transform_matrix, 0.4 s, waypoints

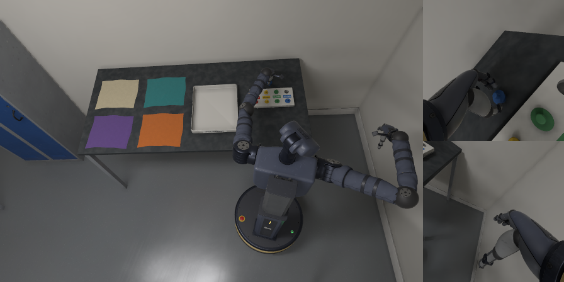R 374 -483 225, 0 0 -100, 100 0 0, 96, tips 15 -12 123, 21 106 124, 4 106 125, -13 107 122, -28 104 102. L 795 195 42, 0 0 -100, -100 5 0, 40, tips 15 -19 125, 24 -74 125, 6 -75 125, -10 -40 66, -21 -39 60. Base. Camera -574 76 1734, 42 21 -88, 27 -96 -9
right matrix: -0.001 1.000 -0.001 0.374 1.000 0.001 0.001 -0.483 0.001 -0.001 -1.000 0.225; gripper: 0.096; thumb: 0.015 -0.012 0.123; index: 0.021 0.106 0.124; middle: 0.004 0.106 0.125; ring: -0.013 0.107 0.122; little: -0.028 0.104 0.102
left matrix: -0.049 -0.999 0.000 0.795 -0.999 0.049 0.004 0.195 -0.004 0.000 -1.000 0.042; gripper: 0.040; thumb: 0.015 -0.019 0.125; index: 0.024 -0.074 0.125; middle: 0.006 -0.075 0.125; ring: -0.010 -0.040 0.066; little: -0.021 -0.039 0.060
base: 0.000 0.000 0.000

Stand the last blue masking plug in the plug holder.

right matrix: -0.001 1.000 0.000 0.374 1.000 0.001 0.001 -0.483 0.001 0.000 -1.000 0.226
left matrix: -0.048 -0.999 0.001 0.795 -0.999 0.048 0.004 0.195 -0.004 -0.001 -1.000 0.042; gripper: 0.029; thumb: 0.015 -0.025 0.125; index: 0.024 -0.069 0.125; middle: 0.006 -0.070 0.125; little: -0.021 -0.040 0.059
